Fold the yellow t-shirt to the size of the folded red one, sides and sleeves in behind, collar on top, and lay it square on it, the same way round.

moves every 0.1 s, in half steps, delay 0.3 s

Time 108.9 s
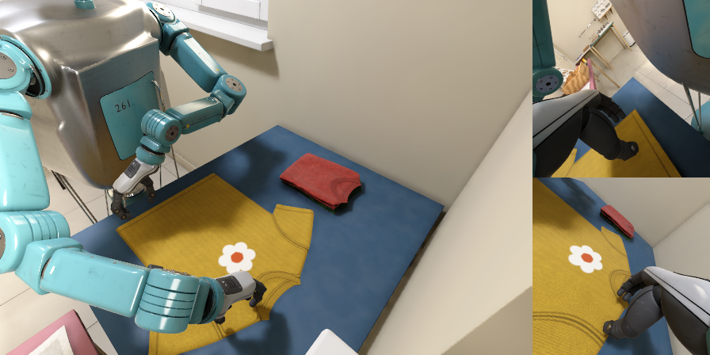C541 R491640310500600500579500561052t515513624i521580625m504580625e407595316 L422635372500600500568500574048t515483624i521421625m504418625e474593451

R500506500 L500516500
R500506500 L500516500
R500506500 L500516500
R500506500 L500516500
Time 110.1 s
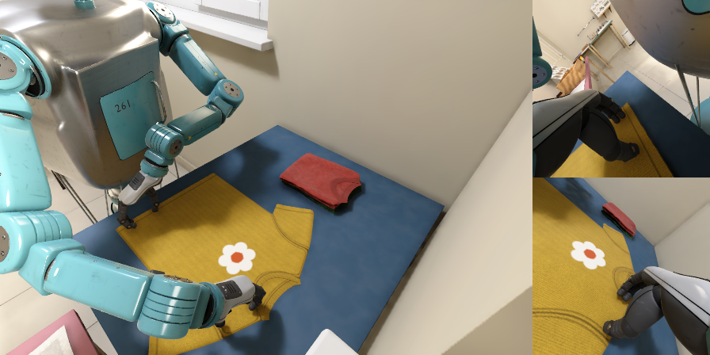C541 R490644310500600500579500561052t515513624i521580625m504580625e407596317 L422644372500600500568500574052t515486624i521420625m504420626e472597453

R500506500 L500506500
R500504500
hold
hold
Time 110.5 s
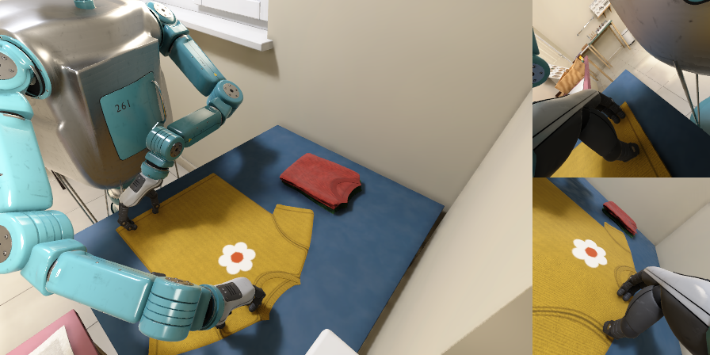C541 R490646310500600500579500561052t515513624i521580625m504580625e407597317 L422646372500600500568500574052t515486624i521420625m504420626e471597453

R500502500 L500502500
R500504500 L500504500
hold
R499504498m500501500 L500504500
hold
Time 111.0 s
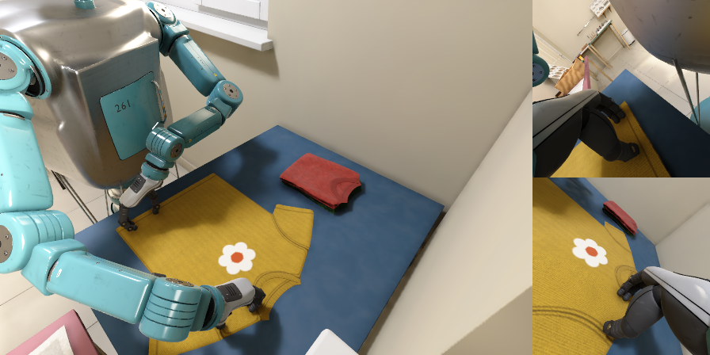C541 R490646310500600500579500561052t515513624i521580625m504580625e407597317 L422646372500600500568500574052t515486624i521420625m504420625e471598453

R500504500
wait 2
Rt500505500i500495500m500495500 Lt500494500i500505500m500505500
hold
Ri500495500 Li500505500m500505500
Rt500505500i500495500m500495500 Lt500496500i500505500m500505500
Ri500495500 Lt500496500i500505500m500505500
Rt500504500i500495500m500496500 Lt500496500i500505500m500505500
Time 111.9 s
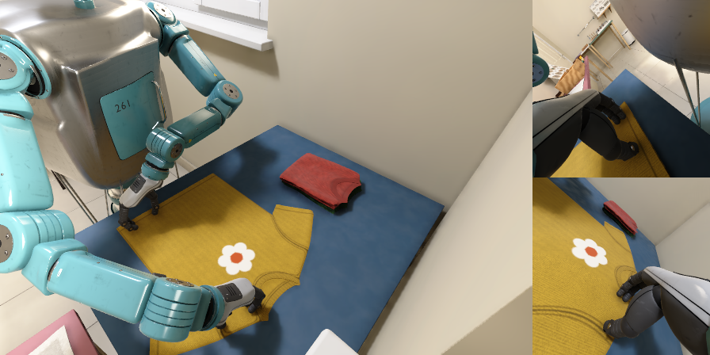C541 R490646310500600500579500561047t515515625i521577625m504577625e407597317 L422646372500600499568500574045t515483624i521423625m504423625e471598453

Rt500505500i500495500m500496500 Lt500496500i500505500m500505500
Rt500505500i500495500m500496500 Lt500496500i500505500m500505500
Rt500505500i500495500m500496501 Lt500496500i500505500m500505500
Rt500506500i500494500m500496501 Lt500495500i500505500m500505500
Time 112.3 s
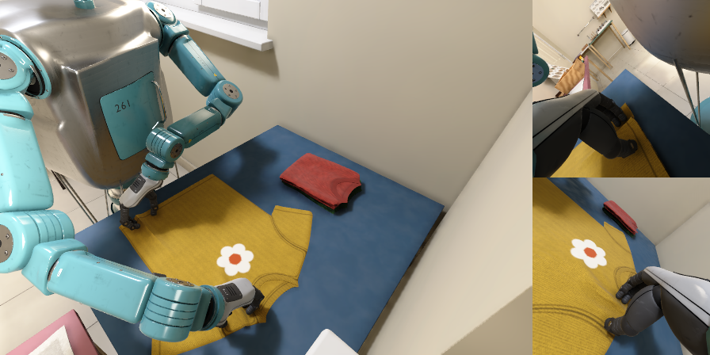C541 R490646310500600500579500561038t515519625i521571625m504571625e407597317 L422646372500600500568500574035t515480624i521429625m504429625e471598453

Rt500506500i500494500m500495500 Lt500495500i500505500m500505500
Rt499506500i500494500m500494500 Lt500495500i500505500m500505500
Rt499506500i500494500m500494500 Lt500495500i500505500m500505500
Rt499507500i500494500m500495500 Lt500494500i500505500m500505500
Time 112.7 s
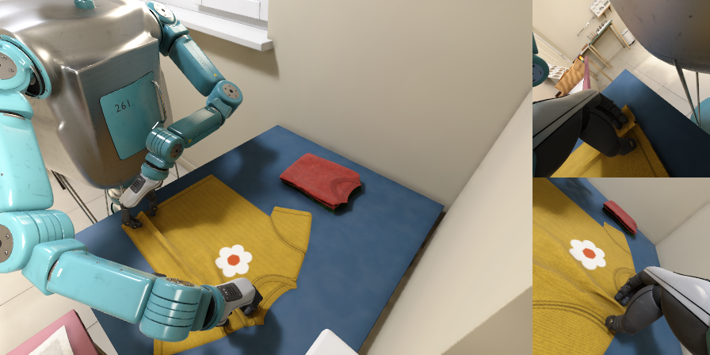C541 R490646310500600500579500561029t516523625i521566626m504567626e407597317 L422646372500600500568500574027t515477624i521434625m504435625e471598453

Rt500507500i500493500m500494500 Lt500494500i500505500m500505500
Rt500507499i500493499m500495499 Lt500494500i500505500m500505500
Rt500508499i500493499m500495500 Lt500494500i500505500m500505500
Rt500507499i500493499m500495500 Lt500494500i500506500m500505500
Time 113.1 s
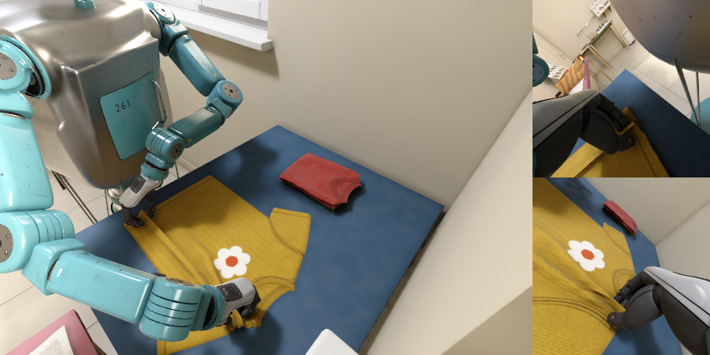C541 R490646310500600500579500561016t515529625i521559626m504560626e407597317 L422646372500600500568500574016t515471625i521440625m504441625e471598453

Rm500495500 Lt501493500i500506500m500505500
Rt500502500i500494499m500494500 Lt501493499i500506499m500505500
Rt500502499i500497499m500494499 Li500506498m500506499
Rt500510497i499494498m500497498 Lt502483494i499511496m500505497
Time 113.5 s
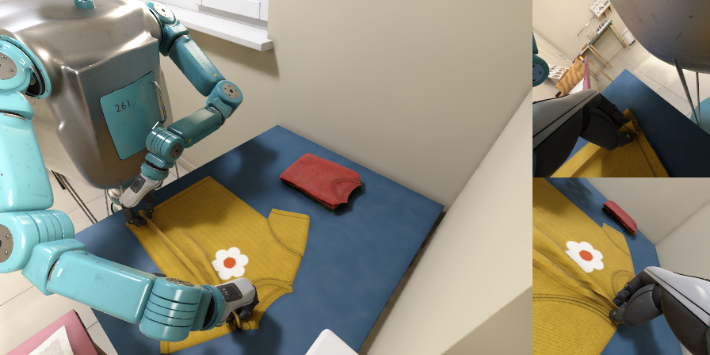C541 R490646310500600500579500561004t515535625i521553626m504554626e407597317 L422646372500600500568500574004t515465625i521446626m504447626e471598453

Rt502525491i498486494m500493496 Lt503471488i498518492m501509495
Rt504537484i497479489m501490493 Lt505461480i497525487m501512492
Rt504540481i496477488m501488493 Lm501512493
hold
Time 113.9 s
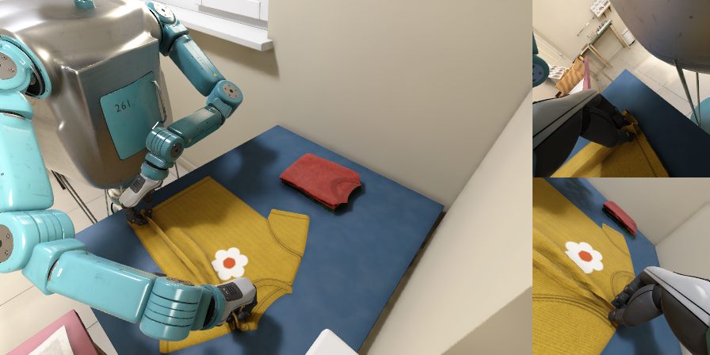C541 R491646310500600500579500561002t515533625i522550625m504550626e407597317 L422646372500600500568500574000t515464625i521449626m504450626e471598453

Lt505462481
hold
hold
hold
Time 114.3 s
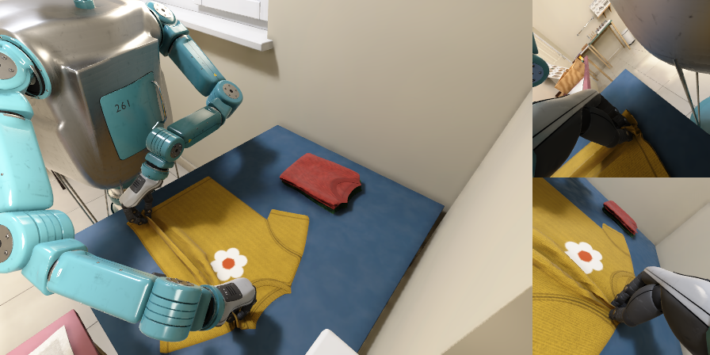C541 R490646310500600500579500561001t515535625i521549625m507551626e407597317 L422646372500600500568500574000t514463625i521450626m505451625e471598453

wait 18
R502498501 L500496500
R503488503 L499488498
R505480503 L498480499
R505476503 L496476499
R506472505 L498472501
R506466505500498500500 L501466502
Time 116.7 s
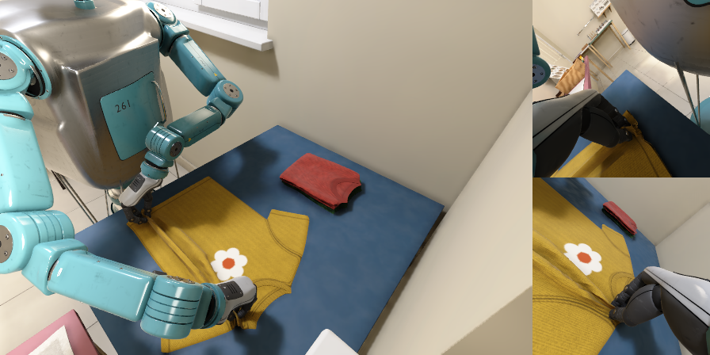C541 R491645310500600500579500561001t515535625i521549625m507552626e407597317 L422645372500600500567500574000t514463625i521450626m505451625e471597453

R505462503 L503462503
R503460503500498500500 L504462505
R503460503 L503462503
R505462503500498500500i497476487 L503462503
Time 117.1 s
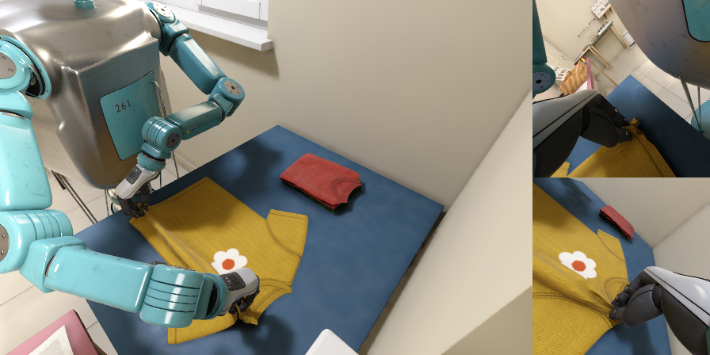C541 R492638311500600500579500561001t515535625i521549625m507552626e408595316 L422638372500600500568500574000t514463625i521450626m505451625e472595452

R505462503 L501462504e513476494
R503462503500498500500 L503462503e519464494
R503462503500498500500 L503462503e523456493
R505462503500498500500 L503462503e519462494
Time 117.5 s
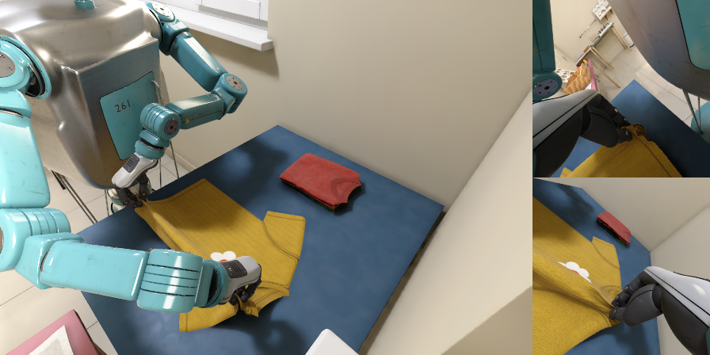C541 R493630312500600500578500562001t515535625i521549625m507552626e409593315 L423630373500600500568500574000t514463625i521450626m505451625e475592451

R505462503500498500500 L502462506e517460495
R503464503 L501464504e517456495
R501478502 L501478502e512470497
hold
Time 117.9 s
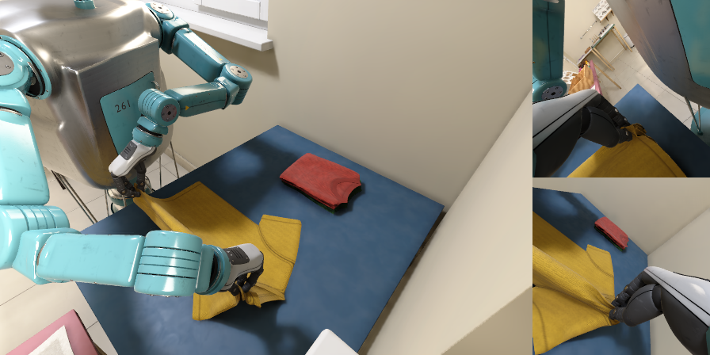C541 R494621312500600500578500563001t515535625i521549625m507552626e411590314 L423621374500600500568500574000t514463625i521450626m505451625e479583450

hold
R502498499
hold
hold
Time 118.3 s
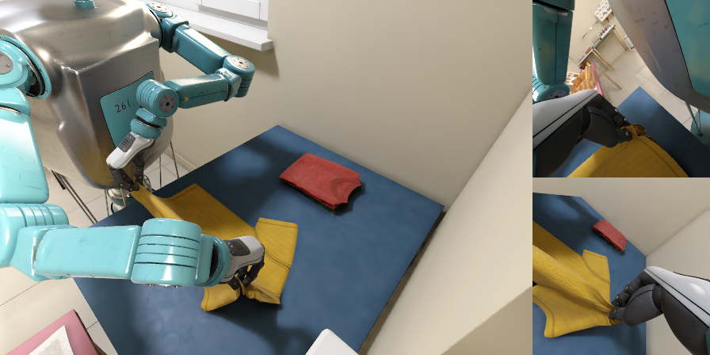C541 R494618313500600500577500563001t515535625i521549625m507552626e412588313 L423617374500600500568500574000t514463625i521450626m505451625e481577449

hold
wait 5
R500482500 L500480500
R498462501 L500462500e509464493
R498454501 L500454500e514444490
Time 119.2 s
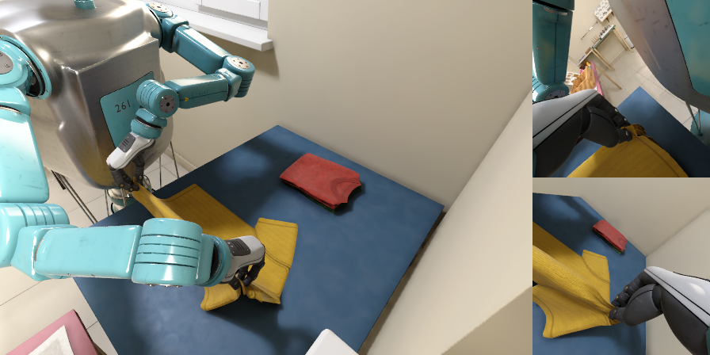C541 R494617313500600500577500563001t515535625i521549625m507552626e412588313 L423617374500600500568500574000t514463625i521450626m505451625e481577449

R499454498 L498456501e512440492
R501454498 L499454498e510440493
R499454498 L499454498e507438494
R498456501 L498456501e505440496
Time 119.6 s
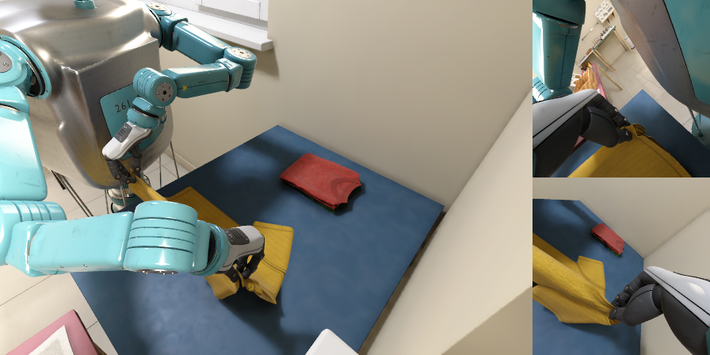C541 R494609313500600500577500563001t515535625i521549625m507552626e413585312 L423609374500600500568500574000t514463625i521450626m505451625e484568448

R499454498 L498456501e504440499
R499456498 L500456500e502440499
R499456498 L499454498e498440499
R500456500 L499454498e496442501
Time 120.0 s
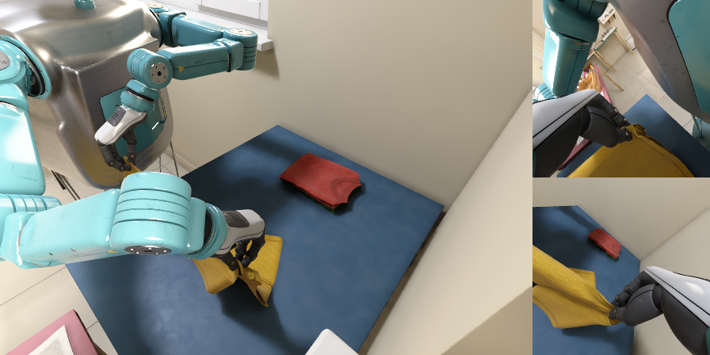C541 R493599312500600500577500563001t515535625i521549625m507552626e415580311 L423599374500600500568500574000t514463625i521450626m505451625e485554447

R500454500 L500454500e495442504
R500456500 L500456500e493446504
R500454500 L499456498e491448505
R498454501 L498456499e490446507
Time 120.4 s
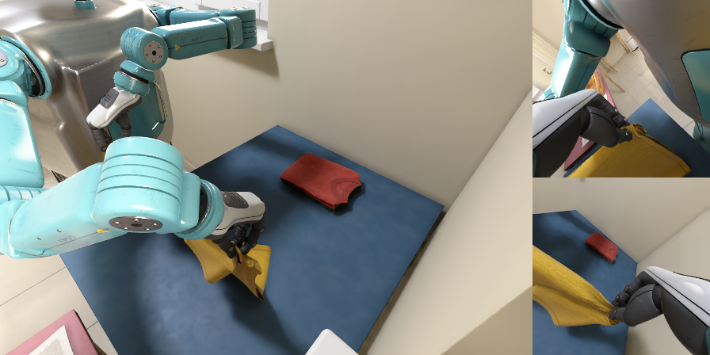C541 R493590312500600500577500563001t515535625i521549625m507552626e417576310 L423590374500600500568500574000t514463625i521450626m505451625e484545447

R498456499 L500456500e487446506
R499456498 L500456500e485452506
R502456499 L499454498e485456504
R500454500 L499454498e484452511
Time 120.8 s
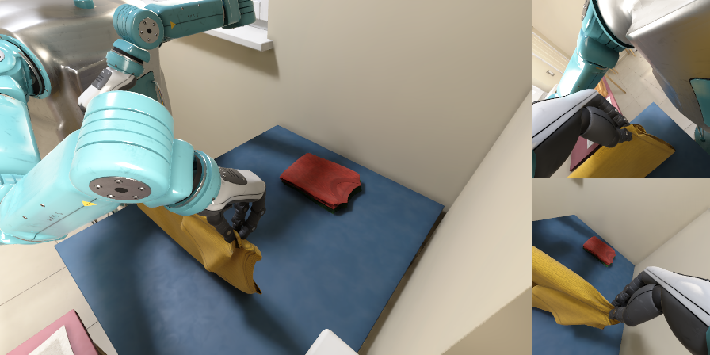C541 R493580312500600500577500563001t515535625i521549625m507552626e419571310 L423580374500600500568500574000t514463625i521450626m505451625e483533448

R498454499e506464498 L500454500e480456510
R498456499e503460495 L498456501e482464509
R499458498e503464497 L498458499e487472506
R499474498 L499474498
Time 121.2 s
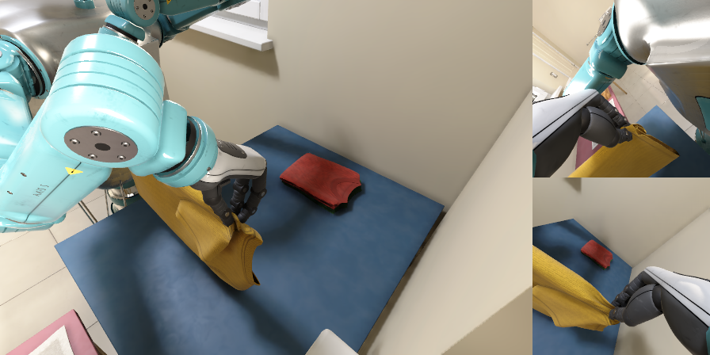C541 R493569312500600500577500563001t515535625i521549625m507552626e422563310 L423569373500600500568500574000t514463625i521450626m505451625e479520451

R500490500
hold
hold
hold
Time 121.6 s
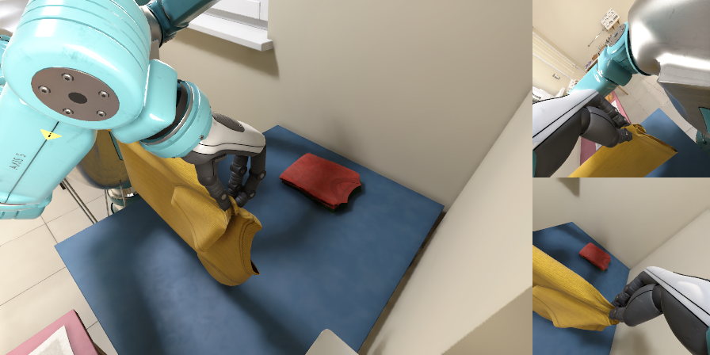C541 R493564312500600500577500563001t515535625i521549625m507552626e423558310 L423564373500600500568500574000t514463625i521450626m505451625e477516451

hold
hold
hold
hold
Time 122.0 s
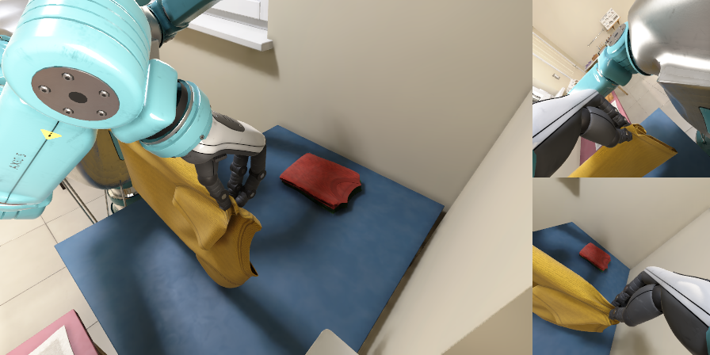C541 R493564312500600500577500563001t515535625i521549625m507552626e423558310 L423564373500600500568500574000t514463625i521450626m505451625e477516451

hold
hold
hold
hold
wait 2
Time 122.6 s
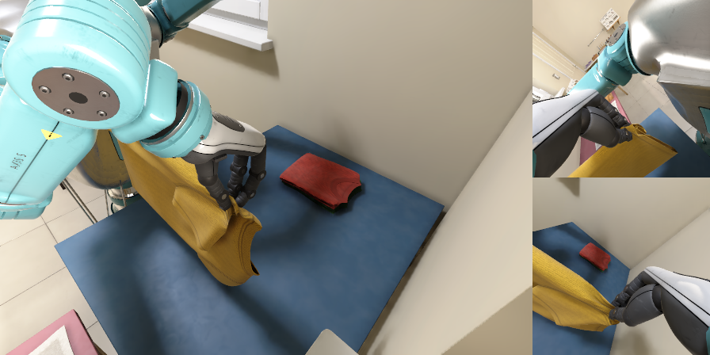C541 R493564312500600500577500563001t515535625i521549625m507552626e423558310 L423564373500600500568500574000t514463625i521450626m505451625e477516451

R508508506 L507508509
R515516515 L513516515
R518520518 L516520518
R516520518 L516518518
R516522520 L518522520
